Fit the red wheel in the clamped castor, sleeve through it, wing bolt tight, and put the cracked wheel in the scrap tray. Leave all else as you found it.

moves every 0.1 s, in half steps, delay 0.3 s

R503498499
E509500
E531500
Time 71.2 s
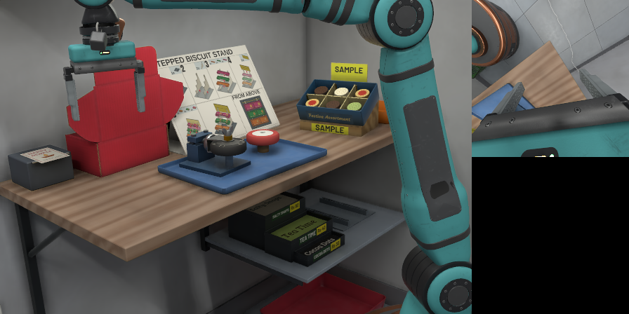C517 R440558505500600500409500459110

E563500
E596500
E625500
E643500
E649500
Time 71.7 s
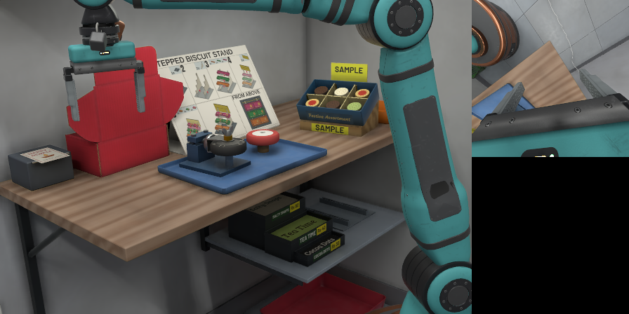C517 R440558505500600500409500459110

E641500
E622500
E592500
E556500
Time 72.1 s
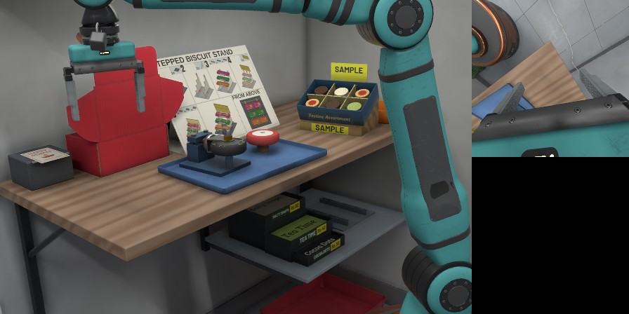C517 R440558505500600500409500459110

hold
hold
hold
hold
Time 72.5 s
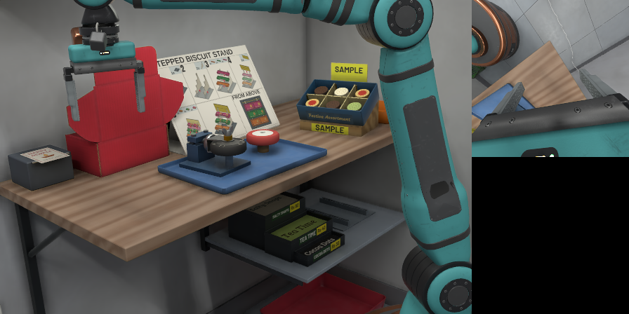C517 R440558505500600500409500459110

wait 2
E500502
E500517
E500544
E500579
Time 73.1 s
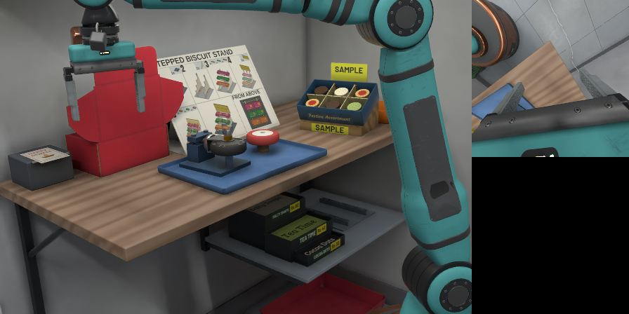C517 R440558505500600500409500459110

E500611
E500633
E500642
E500637
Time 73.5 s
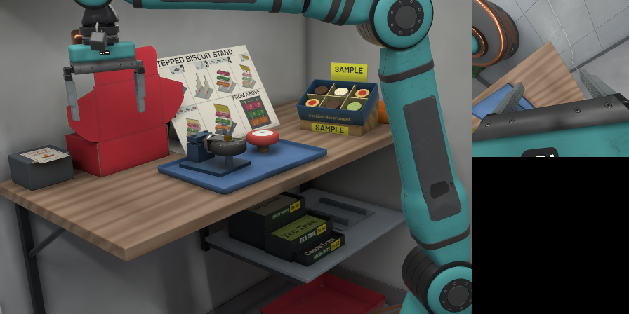C517 R440558505500600500409500459110

E500618
E500587
E500551
hold
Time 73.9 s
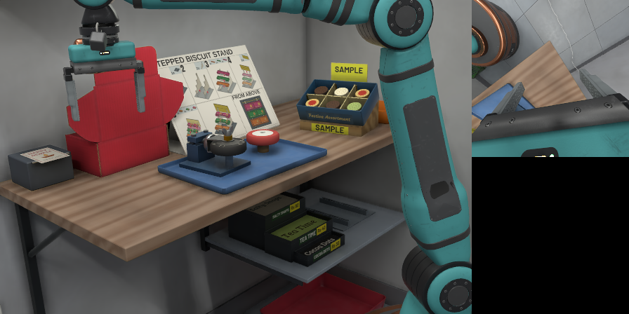C517 R440558505500600500409500459110

hold
hold
hold
hold
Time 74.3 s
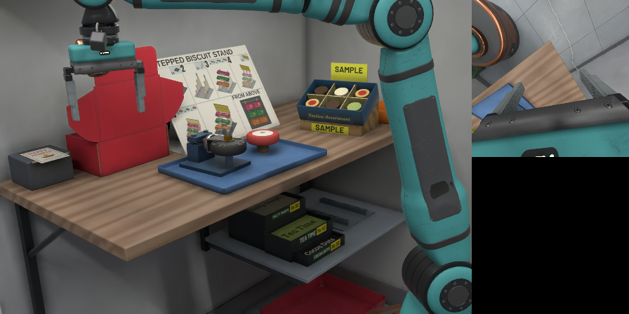C517 R440558505500600500409500459110

hold
R514500517500506500460
R526506540500514500460
R544514574500524500460
R556520596500532500460
R564524610502536501474
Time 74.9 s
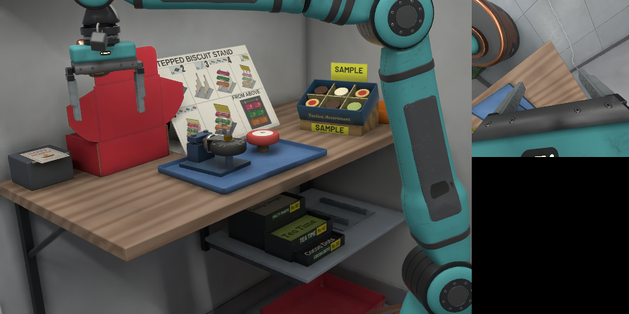C517 R441558507500600500408500461096

R568524615502538501500
R569524615502538500500
R569524616500538500500
R567524615500538500500
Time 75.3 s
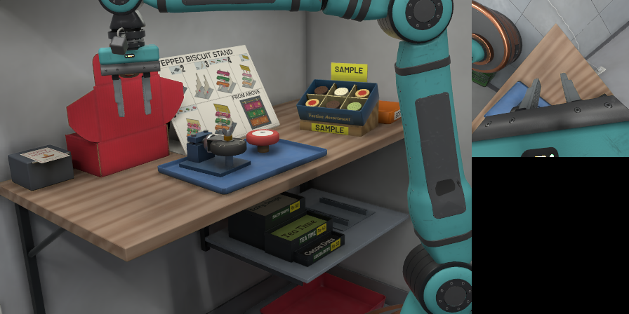C517 R451562524500600500402500480040

R567524614502538500500
R566526616502538500500
R569526616502538500500
R568526617502538500500
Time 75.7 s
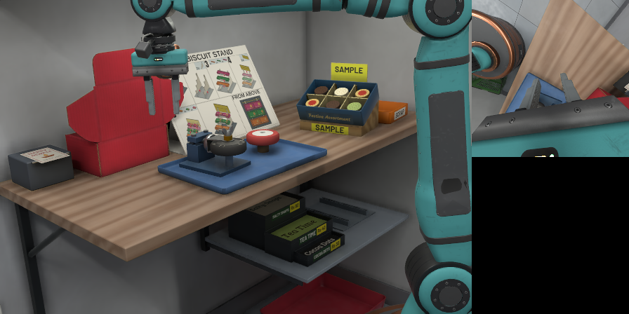C517 R462567545500600499400500503040

R567524616502538500500
R567524616502538500500
R567524616502538499500
R566524614502536499500
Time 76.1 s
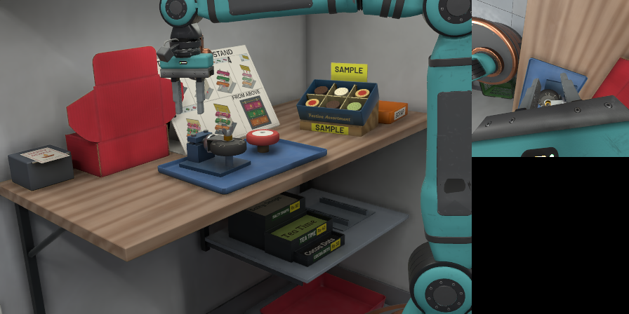C517 R475573568500600499404500529040

R563526608502534499500
R552530588502534499500
R540536565502532499500
R523538540502526499500
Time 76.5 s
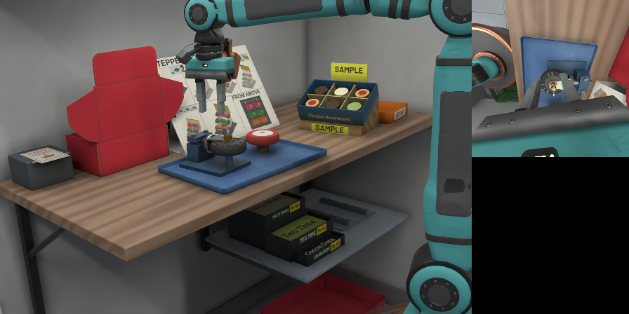C517 R485577586500600499412500548040

R511534519502520499500
R505522506
hold
hold
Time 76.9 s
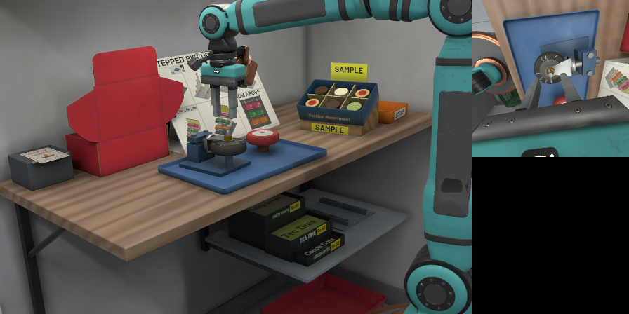C517 R492584597500600499422500563040

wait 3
R503496497
hold
hold
R504496499
hold
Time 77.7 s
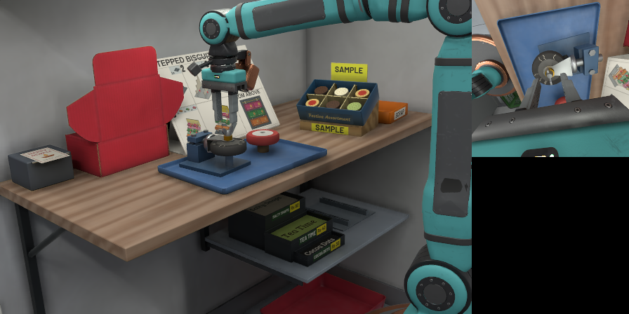C517 R492586597500600500424500565040

hold
R504514499
R506528500
R506536500
R506532500
R506520500
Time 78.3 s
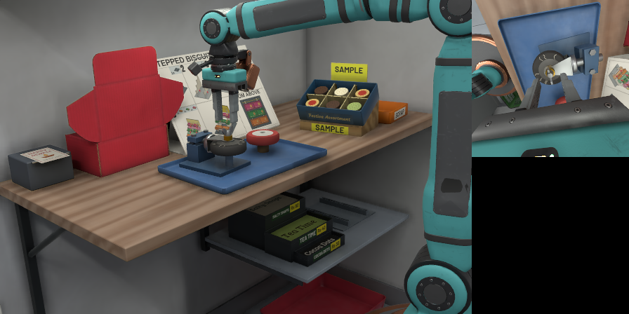C517 R492587597500600500424500565040

hold
hold
R502498499500500500460
hold
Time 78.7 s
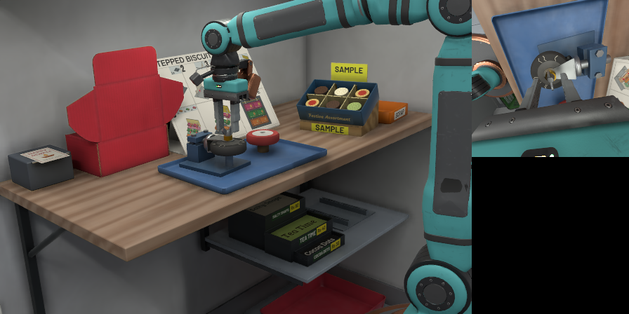C517 R493592597500600500424500565040

hold
hold
hold
hold
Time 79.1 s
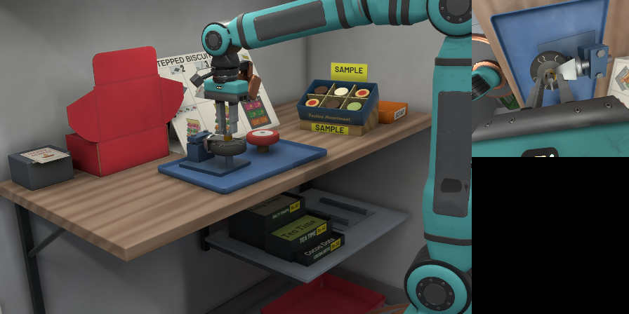C517 R493593598500600500424500565017

R503496497501492502500
R503496497501454502500
R503496497500410500500
R503496498500378500500
R504496498500366500500
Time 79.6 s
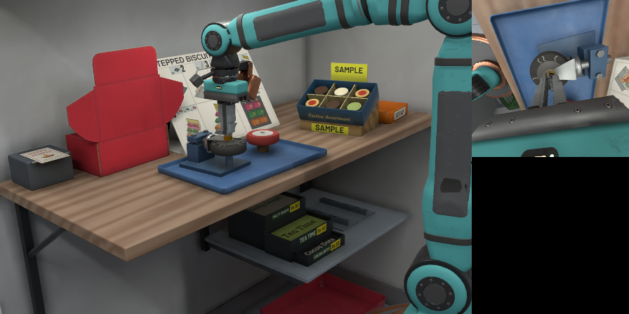C517 R493593598500600500424500565011

R504496499500364500500
R504496498500364500500
R504496499500364500500
R505496498498368499500
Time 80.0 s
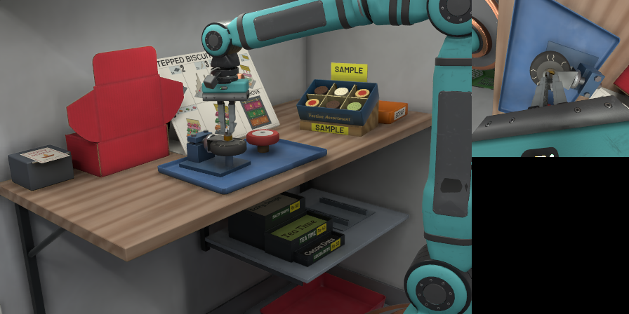C517 R493593598500600500400500497011

R504496498498388499500
R504496498499416499500
R504498499500450500500
R503498498500478500535
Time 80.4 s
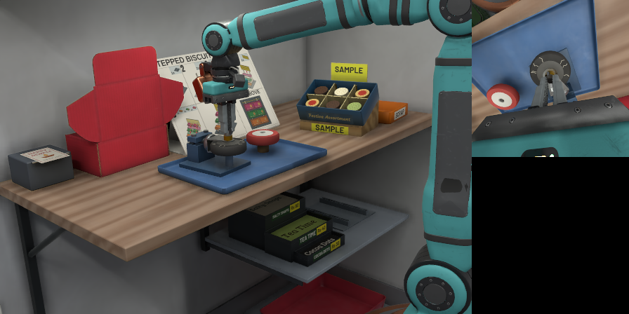C517 R493593598499600500427500432011

hold
R504496498
hold
R506496499
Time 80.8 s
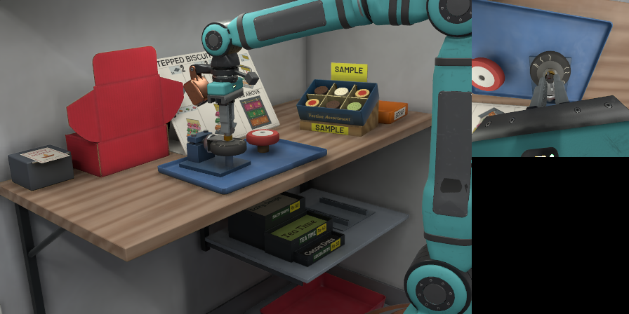C517 R493593598500600500458500409026

R518494501
R532490503
R542488514
R543490526
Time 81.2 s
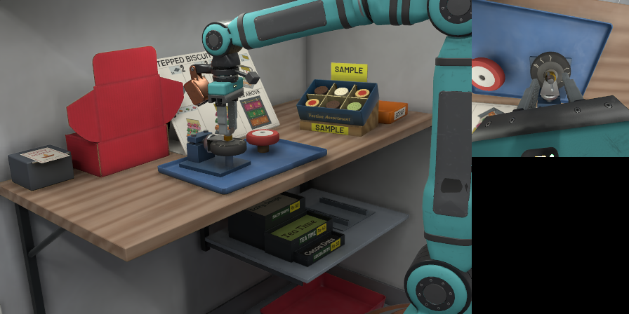C517 R494592598500600500458500409046

R531496538
R515498542
R491498542500502500500
R470498536
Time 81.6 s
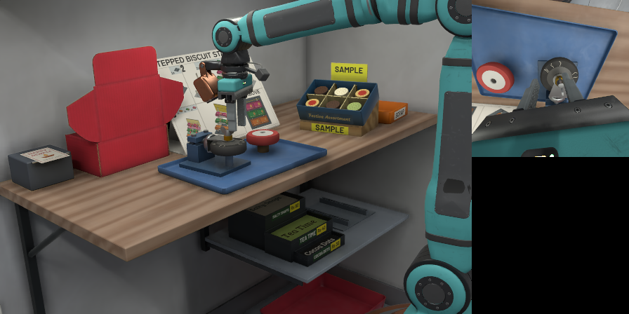C517 R500591600500600500458500409047

R457498520502504499500
R453498503
R463498482
R477496467500502500500
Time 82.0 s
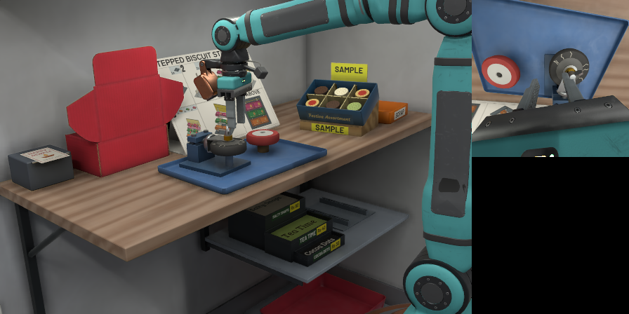C517 R496591608500600499457499410046

R501498457
R521498456499504503500
R541498466
R552496478500504500500
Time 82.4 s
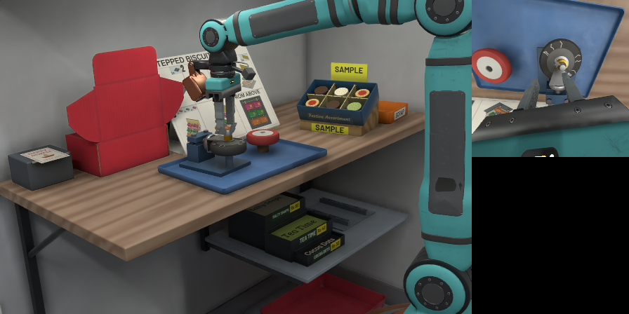C517 R491591605501600500456500410046

R552496500
R541496519500502500500
R520498535500502500500
R500498543500504500500
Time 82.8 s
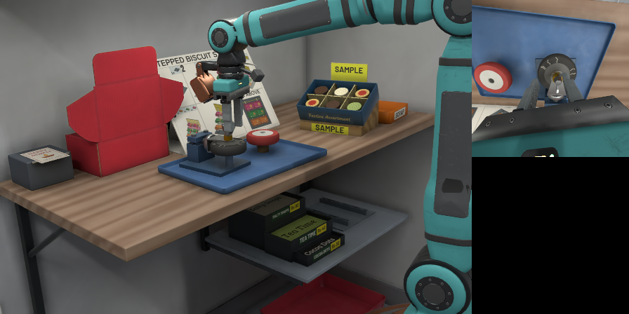C517 R497591599500600500454500411046

R476498540
R460500531
R453498510500502500500
R456498490
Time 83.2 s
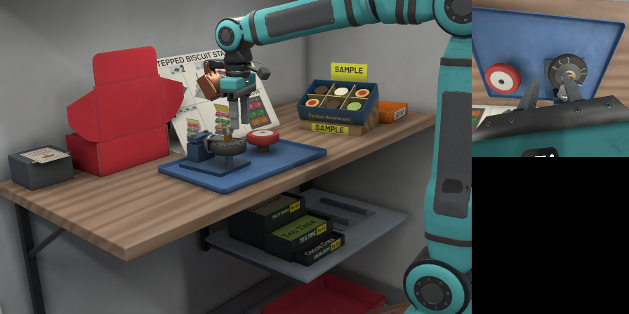C517 R500591605500600500452500412046

R473496472501504502500
R491496459
R515498457500504500500
R532498463
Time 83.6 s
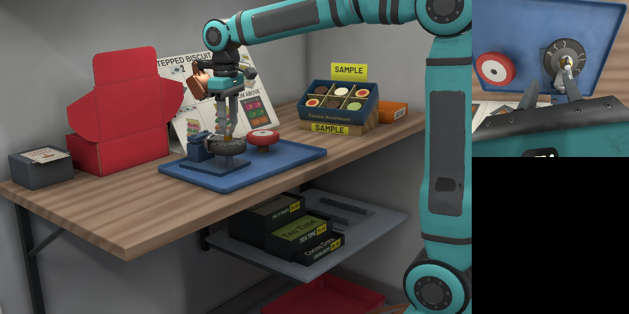C517 R492591607500600500451500413046

R530498476
hold
R507498496
hold
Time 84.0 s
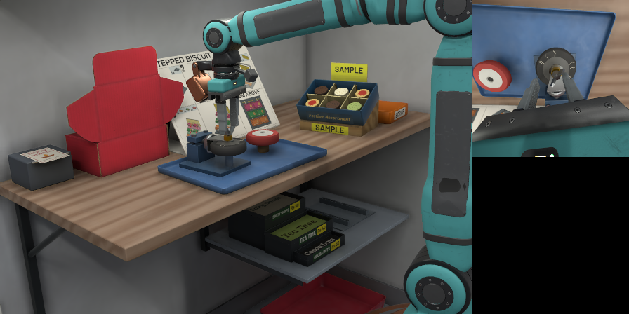C517 R494591600500600500449500414046

hold
R520496498501502502500
R537496499
R542496512
R531498528500502500500
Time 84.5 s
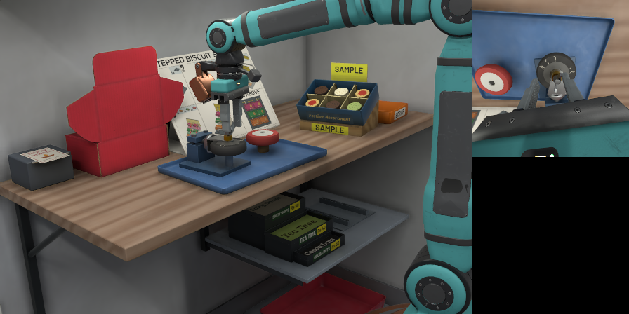C517 R496591600500600500450500414046

R506500541
R485498541499504498500
R467498534
R456498520500504500500
